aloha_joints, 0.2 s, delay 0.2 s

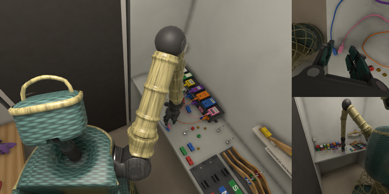R joints 143 11 -31 136 54 -13 81, 436 -459 68, 0 0 -100, 24 -97 0, 46. Torso joints 668. Base. Camera -157 -211 1180, 58 -6 -81, -2 -100 6
[2.502, 0.189, -0.540, 2.375, 0.947, -0.221, 1.421, 0.41, 0.668, 0.000, 0.000, 0.000]

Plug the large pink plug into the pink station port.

[2.493, 0.221, -0.525, 2.370, 0.958, -0.191, 1.412, 0.41, 0.668, 0.000, 0.000, 0.000]
